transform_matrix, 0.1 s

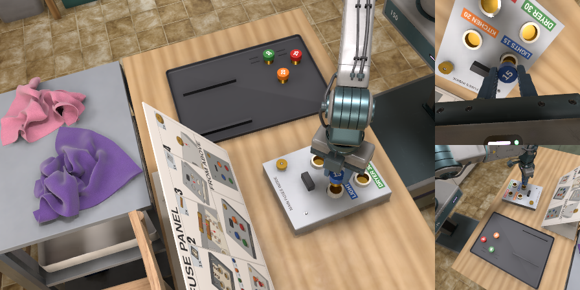R 586 364 104, 0 0 -100, -61 79 0, 30. Camera 906 787 999, -11 -55 -83, -93 34 -11
matrix: -0.791 -0.612 -0.001 0.586 -0.612 0.791 0.004 0.364 -0.002 0.003 -1.000 0.104; gripper: 0.030

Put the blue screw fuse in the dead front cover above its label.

matrix: -0.765 -0.643 0.006 0.586 -0.643 0.765 0.008 0.369 -0.010 0.002 -1.000 0.101; gripper: 0.000
